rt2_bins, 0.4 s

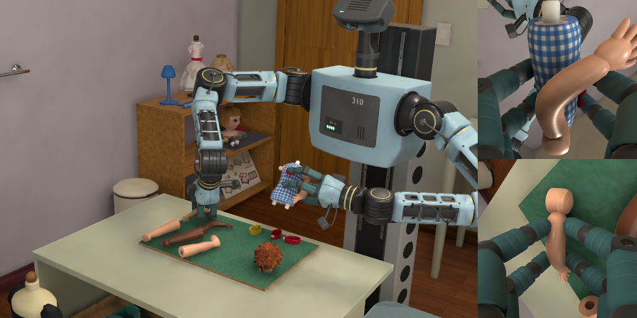R 444 -236 39, -24 -48 -85, 37 76 -53, 8, tips 19 -12 129, 19 12 130, -19 13 130, -19 -12 130. L 397 54 200, 30 -95 6, 66 26 71, 29, tips 19 22 130, 19 -22 131, -19 -21 131, -19 26 130. Base. Camera 1448 972 733, -65 -69 -32, -73 68 2

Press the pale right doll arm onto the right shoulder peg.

0 127 127 137 164 110 127 255 128 128 129 128 128 128 128 128 128 128 128 128 128 128 128 128 128 128 224 128 128 128 128 128 128 128 128 128 128 128 128 128 128 128
